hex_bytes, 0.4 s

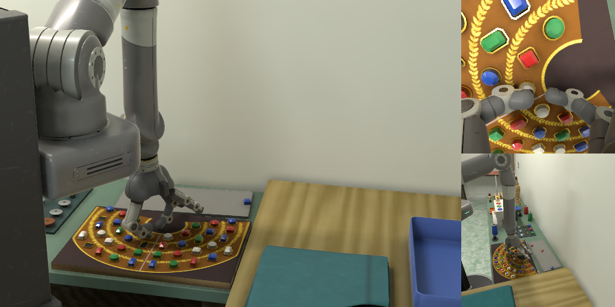R -168 863 1635, 7 99 9, 68 -11 73, 14, tips 0 -17 150, 30 122 159, 0 19 160, -30 125 157. Base. Camera 892, 1 37 93, 100 -2 0

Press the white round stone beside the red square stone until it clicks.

8028077BD800800800E168007F280E8007F080F8007ED7FB800800800800800800
